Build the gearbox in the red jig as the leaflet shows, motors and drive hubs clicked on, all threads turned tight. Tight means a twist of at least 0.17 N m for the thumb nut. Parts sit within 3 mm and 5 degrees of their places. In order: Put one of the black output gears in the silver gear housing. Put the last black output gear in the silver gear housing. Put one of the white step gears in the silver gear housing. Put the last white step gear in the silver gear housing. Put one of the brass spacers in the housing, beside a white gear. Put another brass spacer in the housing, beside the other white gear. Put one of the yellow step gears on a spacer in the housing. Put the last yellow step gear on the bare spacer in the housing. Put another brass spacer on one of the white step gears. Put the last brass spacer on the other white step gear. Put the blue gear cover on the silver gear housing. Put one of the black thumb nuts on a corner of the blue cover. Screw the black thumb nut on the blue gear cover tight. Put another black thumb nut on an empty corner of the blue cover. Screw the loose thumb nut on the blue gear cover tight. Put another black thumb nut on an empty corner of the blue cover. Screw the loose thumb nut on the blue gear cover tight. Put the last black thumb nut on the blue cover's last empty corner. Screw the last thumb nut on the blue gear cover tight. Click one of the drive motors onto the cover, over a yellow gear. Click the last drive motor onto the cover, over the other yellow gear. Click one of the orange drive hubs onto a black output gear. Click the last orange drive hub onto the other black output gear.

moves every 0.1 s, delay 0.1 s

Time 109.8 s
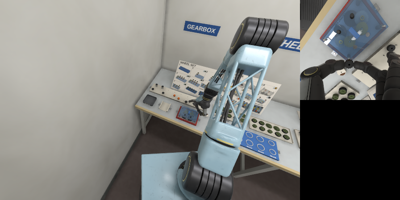C551 R604719399499600503475496597021t500475658i530610668m500519660r470611668e584545353

R500508500
R500506500
R500504500
R500502500500505499500
R500501500500512499500
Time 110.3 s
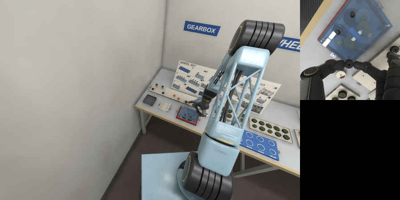C551 R604722398499600503475496597021t500475658i530610668m500519660r470611668e585547354

R500500500500523500500
R500500500500531500500
R500500500500535500500
R500500500500535499500e477502510
R501500500500535499500
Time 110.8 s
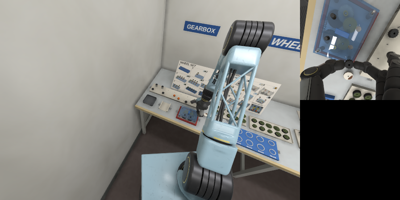C551 R604722398500600503517497599021t500475658i530610668m500519660r470611668e579548357

R501500500500533500500
R501500500500522500500
hold
hold
hold
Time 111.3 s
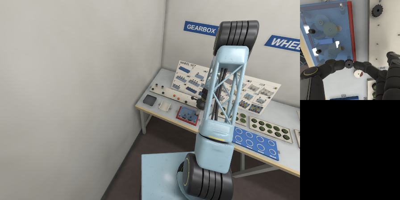C551 R605723398502600503558496581021t500475658i530610668m500518660r470611668e572549360

R500500500500498500500t500501500
R500500500500497500500m500499500
Rt500499500m500501500
hold
R500497500499501500500t500499500m500501500
